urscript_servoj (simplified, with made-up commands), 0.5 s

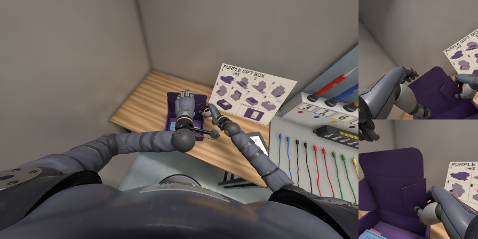R joints 8 30 -34 99 28 -17 44, 540 -82 132, 29 67 -68, 93 -4 36, 0, tips 17 48 118, 19 63 125, 5 61 125, -11 60 121, -28 59 109. L joints 34 15 -76 126 -37 -99 68, 458 -9 283, 61 1 -79, -79 -2 -61, 90, tips 15 5 124, 21 -100 125, 4 -101 125, -13 -99 122, -28 -98 106. Torso joints 828. Base. Head 5 59. Camera 119 5 724, 52 5 -86, 9 -100 0
right: servoj([0.1339, 0.5302, -0.5857, 1.7325, 0.4815, -0.3024, 0.7742])
right: rq_move(255)
right: set_thumb([0.017, 0.048, 0.118])
right: set_index([0.019, 0.063, 0.125])
right: set_middle([0.005, 0.061, 0.125])
right: set_ring([-0.011, 0.060, 0.121])
right: set_little([-0.028, 0.059, 0.109])
left: servoj([0.5879, 0.2689, -1.3265, 2.1969, -0.6422, -1.7239, 1.1842])
left: rq_move(16)
left: set_thumb([0.015, 0.005, 0.124])
left: set_index([0.021, -0.100, 0.125])
left: set_middle([0.004, -0.101, 0.125])
left: set_ring([-0.013, -0.099, 0.122])
left: set_little([-0.028, -0.098, 0.106])
set_torso([0.828])
set_base([0.000, 0.000, 0.0000])
set_head([0.0867, 1.0267])

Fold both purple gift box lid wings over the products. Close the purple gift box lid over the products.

right: servoj([0.1436, 0.5437, -0.6044, 1.7361, 0.4418, -0.3006, 0.8305])
right: set_thumb([0.023, 0.079, 0.097])
right: set_index([0.020, 0.040, 0.116])
right: set_middle([0.005, 0.050, 0.120])
right: set_ring([-0.011, 0.056, 0.121])
left: servoj([0.6246, 0.2555, -1.2694, 2.2076, -0.5602, -1.7512, 1.1379])
left: rq_move(0)
left: set_thumb([0.015, 0.012, 0.124])
left: set_index([0.021, -0.106, 0.124])
left: set_middle([0.004, -0.107, 0.125])
left: set_ring([-0.013, -0.106, 0.122])
left: set_little([-0.028, -0.104, 0.102])
set_base([0.000, 0.000, 0.0001])
